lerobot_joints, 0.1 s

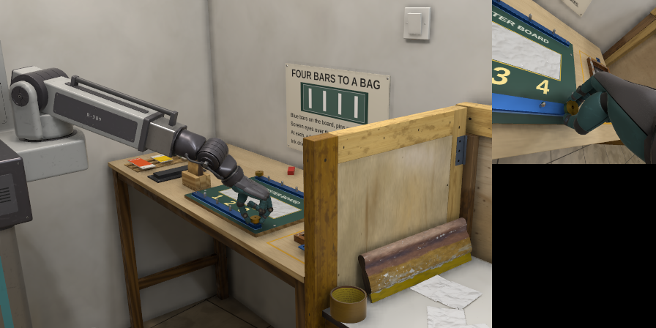R joints 53 72 56 24 -41 -40, 465 -438 39, 0 1 -100, 90 -44 -1, 21, tips 16 27 122, 23 64 123, 5 63 123, -8 29 64, -17 31 56. Torso joints 704. Base. Camera -360 -1633 645, 53 79 -29, 82 -57 -4
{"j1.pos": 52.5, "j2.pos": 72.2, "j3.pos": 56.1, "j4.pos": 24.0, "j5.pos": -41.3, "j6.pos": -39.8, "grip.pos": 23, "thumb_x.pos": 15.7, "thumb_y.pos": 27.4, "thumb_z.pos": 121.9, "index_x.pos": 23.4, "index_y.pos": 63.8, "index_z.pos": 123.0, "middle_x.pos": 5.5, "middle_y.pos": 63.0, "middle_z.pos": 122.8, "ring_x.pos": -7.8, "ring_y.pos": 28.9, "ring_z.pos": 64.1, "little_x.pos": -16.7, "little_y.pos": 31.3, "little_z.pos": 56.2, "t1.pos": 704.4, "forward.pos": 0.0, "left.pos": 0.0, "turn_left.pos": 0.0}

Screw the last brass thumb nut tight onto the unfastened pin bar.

{"j1.pos": 48.1, "j2.pos": 71.4, "j3.pos": 40.1, "j4.pos": 0.5, "j5.pos": -34.6, "j6.pos": -0.6, "grip.pos": 6, "thumb_x.pos": 18.8, "thumb_y.pos": 49.0, "thumb_z.pos": 113.8, "index_x.pos": 21.4, "index_y.pos": 50.1, "index_z.pos": 120.1, "middle_x.pos": 5.3, "middle_y.pos": 53.0, "middle_z.pos": 118.9, "ring_x.pos": -8.1, "ring_y.pos": 29.3, "ring_z.pos": 62.6, "little_x.pos": -16.2, "little_y.pos": 31.2, "little_z.pos": 57.1, "t1.pos": 704.3, "forward.pos": -0.1, "left.pos": 0.0, "turn_left.pos": 0.0}
